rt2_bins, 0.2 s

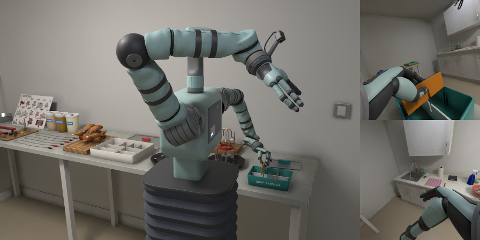R 362 -364 1489, 74 10 -67, 3 -99 -12, 81, tips 13 -10 103, 18 89 104, 3 90 105. L 207 474 973, 7 -68 -73, -86 33 -39, 0, tips 18 -40 101, 21 -55 105, 4 -46 101. Base. Camera 371 -1159 1633, -35 90 -25, 94 35 -2

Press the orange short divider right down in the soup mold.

0 128 128 128 128 128 128 0 128 128 128 128 128 128 128 128 128 128 128 125 128 124 127 255 128 128 128 128 128 128 128 128 128 128 128 128
